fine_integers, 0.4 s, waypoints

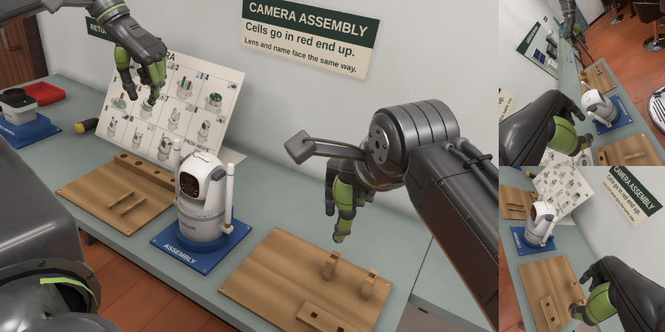R 436 -159 237, 0 -1 -100, 68 73 0, 24, tips 15 20 125, 15 74 126, 6 44 74, -10 41 66, -21 39 59. L 388 257 290, 2 0 -100, -36 93 -1, 14, tips 15 -27 125, 15 -67 126, 6 -43 74, -10 -40 66, -21 -39 59. Base. Camera 26 -361 608, 61 56 -55, 71 -70 7
43631,-15904,23730,11442,29213,-100,2425,1541,1965,12451,1533,7405,12595,617,4375,7429,-1025,4052,6583,-2137,3919,5936,38811,25678,29019,-5711,30717,-55,1365,1508,-2674,12454,1521,-6735,12559,623,-4343,7402,-972,-4002,6588,-2141,-3886,5909,0,0,0

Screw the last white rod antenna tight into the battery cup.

43708,-15924,23695,11445,29220,-79,2404,1536,1976,12451,1524,7453,12592,610,4385,7451,-1034,4052,6597,-2103,3918,5931,38801,25897,29051,-6067,30713,-35,1352,1572,-2729,12478,1506,-6755,12539,610,-4311,7359,-978,-4007,6584,-2117,-3889,5914,14,13,-4
